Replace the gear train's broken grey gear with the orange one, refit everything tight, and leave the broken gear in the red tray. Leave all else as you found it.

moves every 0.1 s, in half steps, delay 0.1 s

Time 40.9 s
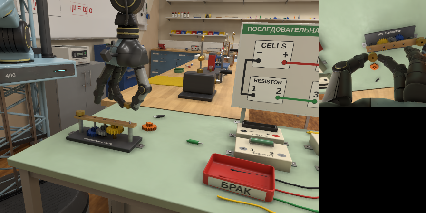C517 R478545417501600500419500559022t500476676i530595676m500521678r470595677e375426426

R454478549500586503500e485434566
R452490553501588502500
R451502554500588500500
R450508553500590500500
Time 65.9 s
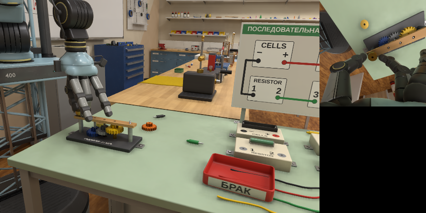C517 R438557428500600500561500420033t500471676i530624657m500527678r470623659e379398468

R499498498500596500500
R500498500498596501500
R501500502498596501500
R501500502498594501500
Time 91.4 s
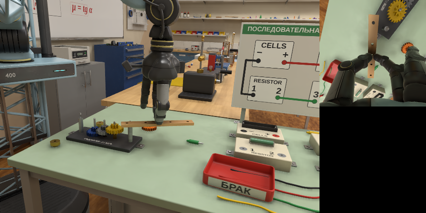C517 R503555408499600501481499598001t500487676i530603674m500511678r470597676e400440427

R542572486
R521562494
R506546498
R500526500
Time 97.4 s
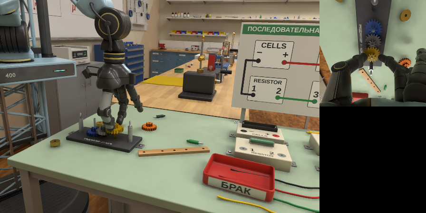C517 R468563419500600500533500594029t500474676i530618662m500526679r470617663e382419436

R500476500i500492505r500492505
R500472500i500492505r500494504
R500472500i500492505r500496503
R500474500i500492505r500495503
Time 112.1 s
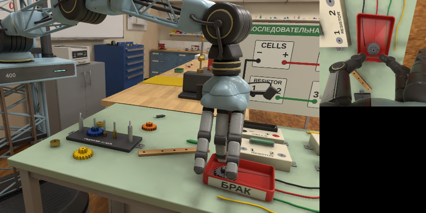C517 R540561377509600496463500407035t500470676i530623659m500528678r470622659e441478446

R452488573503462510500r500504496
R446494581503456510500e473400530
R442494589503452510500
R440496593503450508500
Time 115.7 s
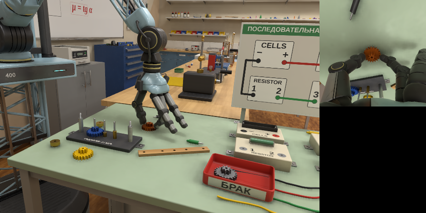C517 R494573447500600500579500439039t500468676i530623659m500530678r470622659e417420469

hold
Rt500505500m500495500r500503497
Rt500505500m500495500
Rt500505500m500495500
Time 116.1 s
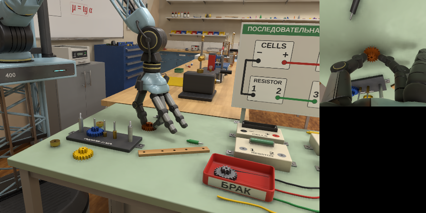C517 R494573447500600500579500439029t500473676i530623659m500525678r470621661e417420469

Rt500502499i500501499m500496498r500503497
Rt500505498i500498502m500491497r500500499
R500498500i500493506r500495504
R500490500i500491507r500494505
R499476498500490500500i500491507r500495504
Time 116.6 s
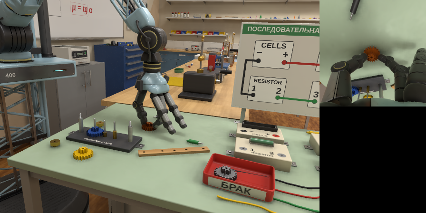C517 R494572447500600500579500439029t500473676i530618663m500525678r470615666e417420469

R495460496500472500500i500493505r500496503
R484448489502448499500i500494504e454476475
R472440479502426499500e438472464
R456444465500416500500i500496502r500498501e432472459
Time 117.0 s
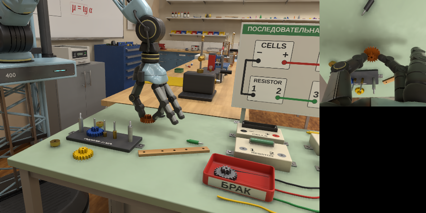C517 R492563446500600500593500463029t500473676i530609670m500525678r470610669e412416467

R450456460500414500500i500496502r500498501e433476458
R445468456501416502500i500496502
R441478454501418502500i500495503r500496502
R441482454503420500500i500495503r500495503
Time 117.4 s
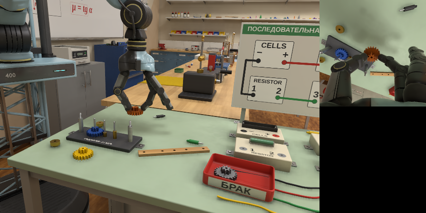C517 R481555437500600499597500525029t500473676i530604672m500525678r470607670e397411459

R441488454503420500500
R440492453500420500500r500496502
R442496456500422500500
R448498461501430502500
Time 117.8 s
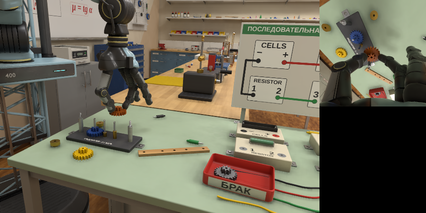C517 R468552427501600500566500576029t500473676i530600675m500525678r470602674e384409451

R459504468501446502500r500497501
R474510479500464500500
R487508490500482500500r500497501
R495506496r500496501
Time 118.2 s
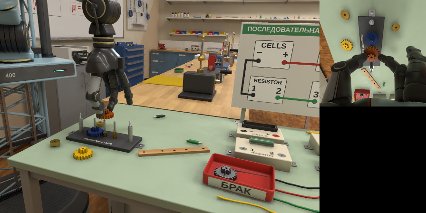C517 R460554422500600500535500594029t500473676i530599675m500525678r470598675e375409444

hold
hold
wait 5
R498502501
R498506501
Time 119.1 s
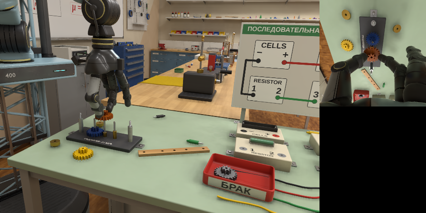C517 R460554421500600500534500594029t500473676i530599675m500525678r470594676e375410444

R500506503
R501506502
R500508500
R500510500
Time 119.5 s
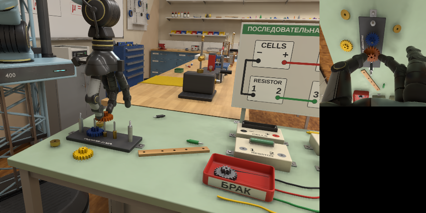C517 R460555422500600500534500594029t500473676i530599675m500525678r470594676e375410443

R498510501
R498510501
R500512500
R500512500
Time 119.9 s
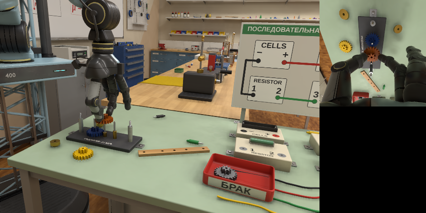C517 R459557422500600500534500594029t500473676i530599675m500525678r470594676e376411443

R500510500
R500508500
R500510500
R500510500
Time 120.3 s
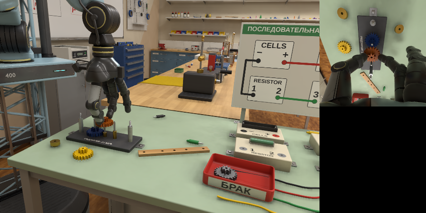C517 R460560422500600500534500594029t500473676i530599675m500525678r470594676e377412442

R500510500
R500510500
R500512500
R500512500
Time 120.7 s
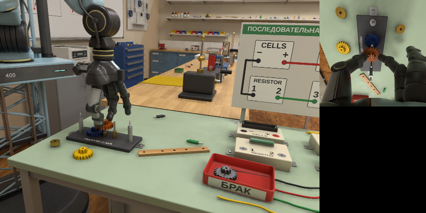C517 R460562422500600500534500594029t500473676i530599675m500525678r470594676e378413441

R500510500
R500510500
R500510500
R500510500
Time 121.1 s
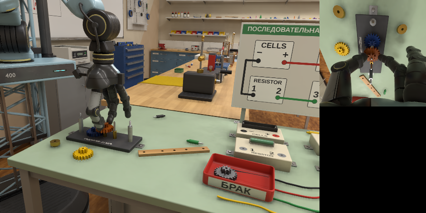C517 R460565422500600500534500594029t500473676i530599675m500525678r470594676e380414440

R500510500
R500508500
hold
hold
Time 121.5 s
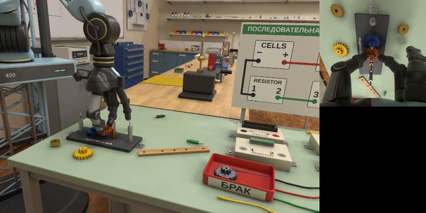C517 R460567422500600500534500594029t500473676i530599675m500525678r470594676e381415439

Ri500502498m500492497r500503499
R499500498t500500499i500512493m500497498r500512494
R499498498t500496500i500520487m500503500r500522488
R500496500t500494500i500520486m500505500r500521487
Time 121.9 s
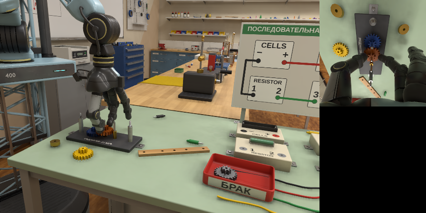C517 R460567422500600500534500594029t500473676i530607671m500525678r470602673e380415439

R500486500i500514489m500506500r500516489
R500476500500502500500m500504500r500511491
R498456497500522500500m500501500
R497442490500546500500r500502498
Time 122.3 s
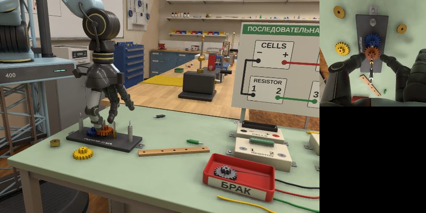C517 R459563422500600500536500593040t500467676i530624658m500531678r470623658e379414440

R492438473500564500500r500502498
R484448452498576501500
R477468430501588502500r500503497e491490512
R474490415501596502500e501504494
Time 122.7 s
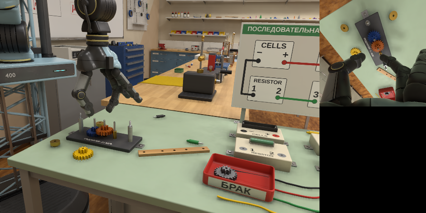C517 R457551414500600500577500564040t500467676i530624657m500531678r470622659e376407448

R472518413500594500500e514514485
R476538428498590501500e524520482
R484556452498582501500
R491562472498570501500
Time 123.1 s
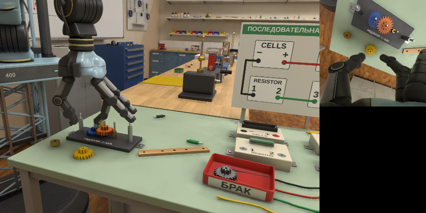C517 R452555398500600501600500500040t500467676i530624657m500530678r470622659e378410446

R496552488498548501500
R498536497497528500500
R499518498497512500500
hold
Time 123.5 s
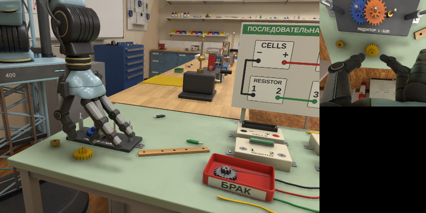C517 R451565395500600500595500468040t500467676i530624657m500530678r470622659e385414443

R501500502500500500500
hold
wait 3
R500506500
R500512500
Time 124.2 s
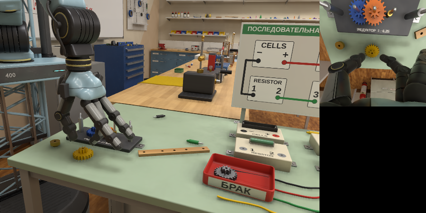C517 R451565395500600500594500467040t500467676i530624657m500530678r470622659e385415443

R500522500
R500526500
R498526501
R498522501
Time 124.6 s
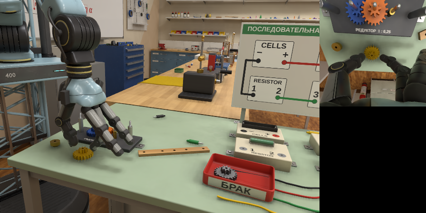C517 R451570395500600500594500467040t500467676i530624657m500530678r470622659e387417442

R500514500
R500506500
hold
R500500500
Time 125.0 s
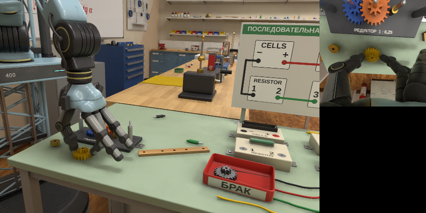C517 R451573395500600500594500467040t500467676i530624657m500530678r470622659e388418440

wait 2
Rt500502500m500499500r500503498
Rt500505500m500495500
hold
Rt500505500m500495500
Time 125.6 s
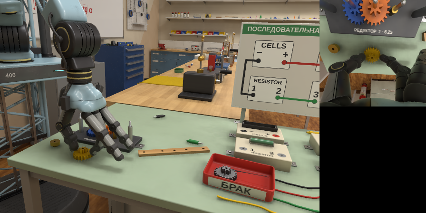C517 R451573395500600500594500467037t500469676i530624657m500529678r470623658e388418440

Rt500505500m500495500
Rt500505500m500495500
Rt500501500m500498500
Rt500503499i500499501m500494498r500497503
R500500500t500505498i500494505m500491497r500493506
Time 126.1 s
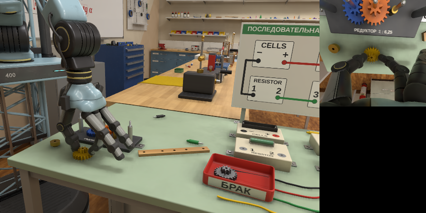C517 R451573395500600500594500467029t500473676i530624657m500525679r470625657e388418440

R500492500i500490508r500493506
R500478500500496500500r500492506
R500456500500474500500i500492506r500492506
R500438500500448500500i500492505r500492506
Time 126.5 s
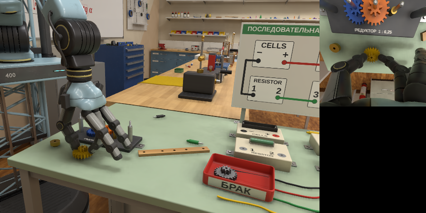C517 R451571395500600500595500468029t500473676i530616664m500525678r470617663e387417441

R501428502500432500500i500492505r500492505
R506426508502428499500i500492505r500492505
R520446527502428499500i500492505r500492505
R534470545500428500500i500492504r500492505
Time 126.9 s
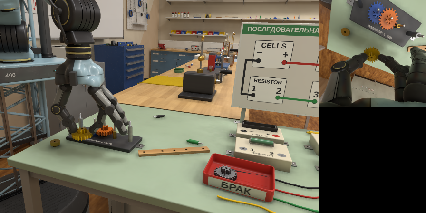C517 R451556396500600500599500513029t500473676i530606670m500525678r470607670e378411443

R549490568501416502500
R558496581501406502500i500496502
R555498576502412499500i500496502r500499500
R544500562502426499500
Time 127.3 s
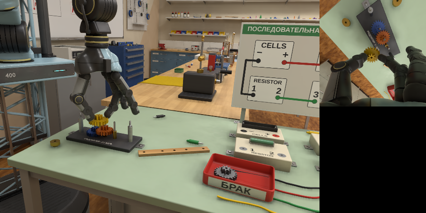C517 R461552409500600500573501568029t500473676i530598675m500525678r470599675e378411444

R527506540502450499500
R514512522500474500500r500497501
R505510506500490500500
R501504502
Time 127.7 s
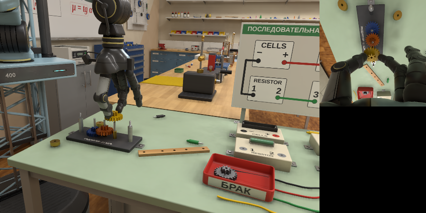C517 R468553418500600500541500591029t500473676i530595676m500525678r470598675e380413442

Ri500499500r500498501
hold
hold
hold
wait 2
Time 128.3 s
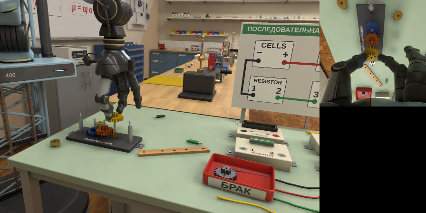C517 R468554419500600500540500592029t500473676i530594676m500525678r470595676e380413442

R498504501
R498506501
R500506503
R501504502
R500506500
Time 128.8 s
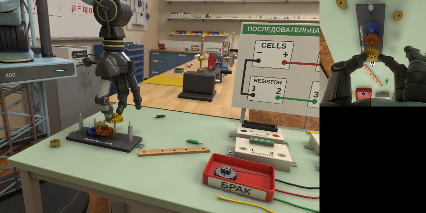C517 R468555419500600500540500592029t500473676i530594676m500525678r470595676e381414442

R500510500
R498510501e498508491
R500510500
R499510498
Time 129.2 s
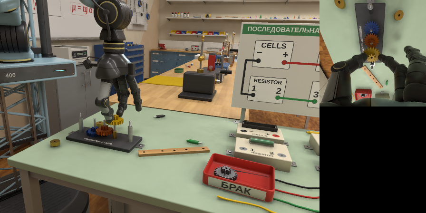C517 R468557419500600500540500592029t500473676i530594676m500525678r470595676e381415441

R500510500
R500510500
R500510500
R500510500
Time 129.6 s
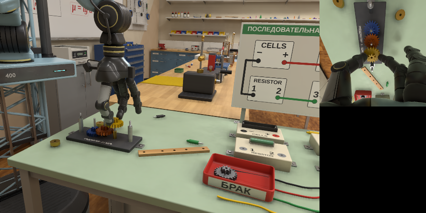C517 R468559419500600500540500592029t500473676i530594676m500525678r470595676e382416440

R500510500
R500510500
R500510500
R500510500
